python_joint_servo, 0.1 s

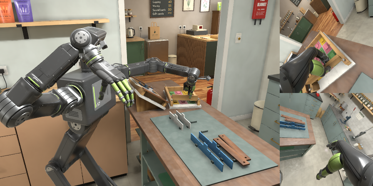R joints 141 69 -88 114 -79 101 -133, 361 -298 396, 0 0 -100, 100 0 0, 96, tips 15 -12 123, 21 106 124, 4 106 125, -13 107 122, -28 104 102. L joints 92 66 -99 71 61 -102 110, 445 592 81, -9 -4 -100, 31 -95 1, 6, tips 16 -35 124, 24 -57 126, 7 -55 125, -10 -43 56, -22 -42 51. Torso joints 453. Base. Camera 724 -896 687, -39 85 -36, 91 40 -3
right.servo_j([2.460, 1.204, -1.535, 1.992, -1.377, 1.771, -2.329])
right.gripper.move(0.096)
right.move_thumb(0.015, -0.012, 0.123)
right.move_index(0.021, 0.106, 0.124)
right.move_middle(0.004, 0.106, 0.125)
right.move_ring(-0.013, 0.107, 0.122)
right.move_little(-0.028, 0.104, 0.102)
left.servo_j([1.599, 1.152, -1.723, 1.244, 1.068, -1.781, 1.912])
left.gripper.move(0.006)
left.move_thumb(0.016, -0.035, 0.124)
left.move_index(0.024, -0.057, 0.126)
left.move_middle(0.007, -0.055, 0.125)
left.move_ring(-0.010, -0.043, 0.056)
left.move_little(-0.022, -0.042, 0.051)
torso.move(0.453)
base.move(0.000, 0.000, 0.000)

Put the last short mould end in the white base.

left.servo_j([1.593, 1.176, -1.720, 1.290, 1.056, -1.766, 1.950])
left.gripper.move(0.000)
left.move_thumb(0.018, -0.059, 0.115)
left.move_index(0.021, -0.047, 0.122)
left.move_middle(0.006, -0.044, 0.120)
left.move_ring(-0.011, -0.042, 0.056)
left.move_little(-0.021, -0.041, 0.051)
